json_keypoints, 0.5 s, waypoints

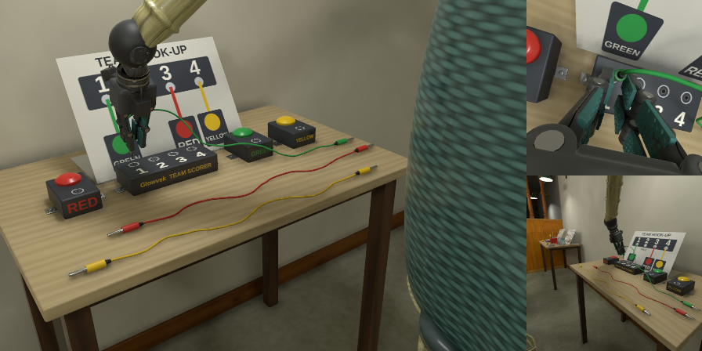R 781 243 122, 38 -4 -92, 0 -100 4, 13. Camera -206 616 513, 73 -53 -43, -60 -80 -1
{"arm": {"points": [735.4, 247.9, 232.4, 781.2, 259.3, 120.9, 781.1, 226.7, 122.3]}}

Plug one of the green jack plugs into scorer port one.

{"arm": {"points": [734.8, 246.2, 205.3, 781.7, 252.3, 94.5, 781.5, 232.3, 95.1]}}
